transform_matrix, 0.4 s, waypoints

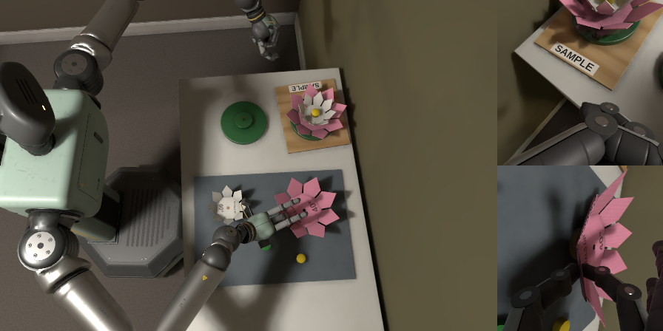R 654 -105 69, 72 36 -59, 53 26 80, 0, tips 0 -8 144, 23 84 142, 0 6 146, -23 85 142. L 639 463 109, 50 -41 -76, -73 -67 -13, 0, tips 0 9 135, 23 39 43, 0 15 56, -23 40 39. Base. Camera 553 -329 1291, -1 31 -95, 100 2 0
right matrix: -0.449 0.533 0.717 0.654 0.893 0.265 0.363 -0.105 0.004 0.804 -0.595 0.069; gripper: 0.000; thumb: 0.000 -0.008 0.144; index: 0.023 0.084 0.142; middle: 0.000 0.006 0.146; ring: -0.023 0.085 0.142
left matrix: 0.459 -0.735 0.499 0.639 -0.625 -0.667 -0.407 0.463 0.632 -0.125 -0.765 0.109; gripper: 0.000; thumb: 0.000 0.009 0.135; index: 0.023 0.039 0.043; middle: 0.000 0.015 0.056; ring: -0.023 0.040 0.039
base: 0.000 0.000 0.000

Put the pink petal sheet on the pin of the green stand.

right matrix: -0.513 0.470 0.719 0.630 0.859 0.275 0.433 -0.069 0.006 0.839 -0.544 0.118; thumb: 0.000 0.001 0.141; index: 0.023 0.077 0.145; middle: 0.000 -0.009 0.139; ring: -0.023 0.080 0.144
left matrix: 0.458 -0.736 0.498 0.639 -0.625 -0.665 -0.409 0.463 0.632 -0.124 -0.765 0.109; thumb: 0.000 0.003 0.132; index: 0.023 0.012 0.022; middle: 0.000 -0.002 0.024; ring: -0.023 0.005 0.019
